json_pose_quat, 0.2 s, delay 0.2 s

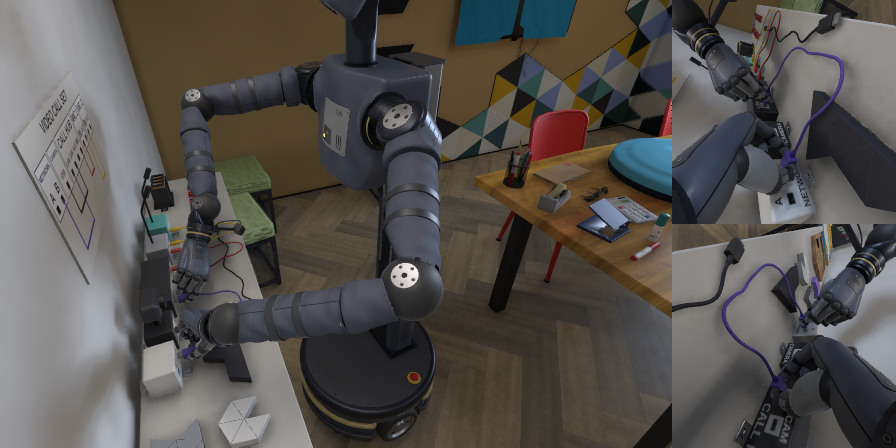R 555 27 42, 57 -3 -82, 4 100 -1, 4, tips 16 33 124, 15 60 126, 7 45 63, -10 43 56, -22 42 51. L 572 200 40, 56 -11 -82, 14 99 -4, 4, tips 15 -34 124, 16 -61 126, 7 -45 63, -10 -43 56, -22 -42 51. Base. Camera 523 799 710, -37 -74 -57, -89 46 -2
{"right": {"position": [0.555, 0.027, 0.042], "rotation": [0.297, 0.019, 0.955, -0.009], "gripper": 0.004, "thumb": [0.016, 0.033, 0.124], "index": [0.015, 0.060, 0.126], "middle": [0.007, 0.045, 0.063], "ring": [-0.010, 0.043, 0.056], "little": [-0.022, 0.042, 0.051]}, "left": {"position": [0.572, 0.200, 0.040], "rotation": [0.297, 0.063, 0.952, -0.040], "gripper": 0.004, "thumb": [0.015, -0.034, 0.124], "index": [0.016, -0.061, 0.126], "middle": [0.007, -0.045, 0.063], "ring": [-0.010, -0.043, 0.056], "little": [-0.022, -0.042, 0.051]}, "base": [0.000, 0.000, 0.000]}

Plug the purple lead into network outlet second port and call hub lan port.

{"right": {"position": [0.558, 0.026, 0.042], "rotation": [0.298, 0.019, 0.954, -0.009], "gripper": 0.000, "thumb": [0.015, 0.044, 0.121], "index": [0.017, 0.047, 0.122], "ring": [-0.010, 0.042, 0.056], "little": [-0.021, 0.041, 0.051]}, "left": {"position": [0.577, 0.200, 0.040], "rotation": [0.297, 0.063, 0.952, -0.039], "gripper": 0.000, "thumb": [0.018, -0.047, 0.120], "index": [0.017, -0.048, 0.122], "ring": [-0.011, -0.043, 0.056], "little": [-0.022, -0.042, 0.050]}}
